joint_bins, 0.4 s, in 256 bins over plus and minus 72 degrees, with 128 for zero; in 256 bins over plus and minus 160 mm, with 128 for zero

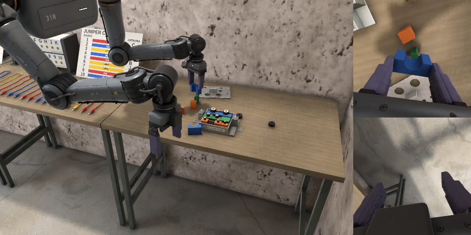R joints 29 -10 -13 78 -7 -109 23, 564 -81 219, 0 0 -100, 0 -100 0, 94. L joints -7 2 30 108 22 -103 24, 320 468 118, 0 0 -100, -97 26 0, 58. Torso joints 707. Base. Camera 1020 -637 775, -50 67 -55, 81 59 -3

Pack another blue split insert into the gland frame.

128 128 128 128 128 128 128 255 146 138 103 107 142 129 172 132 128 128 128 128
